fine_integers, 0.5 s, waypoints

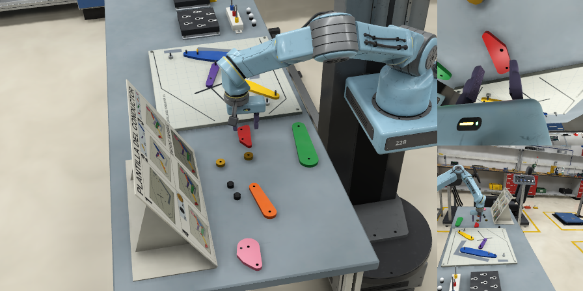R 54 -482 49, 0 -1 -100, -8 -100 1, 47. Base. Camera 1344 -707 1061, -76 10 -64, 17 98 -5
5429,-48231,4854,31328,-1192,66,4742,0,0,0

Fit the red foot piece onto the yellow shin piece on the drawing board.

4369,-48012,1593,31315,-1559,73,4742,-1,0,0
